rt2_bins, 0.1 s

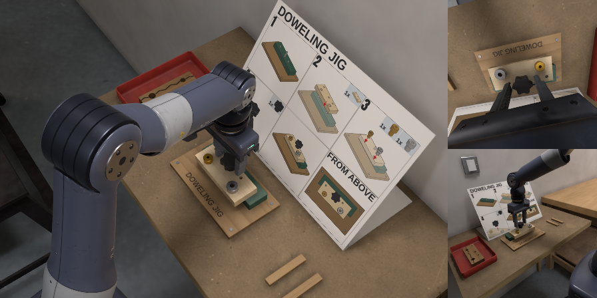R 485 85 84, 1 0 -100, 4 100 0, 49. Base. Camera 29 -389 1055, 39 42 -82, 73 -68 0

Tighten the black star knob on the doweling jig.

0 128 128 128 128 128 128 141 128 128 128
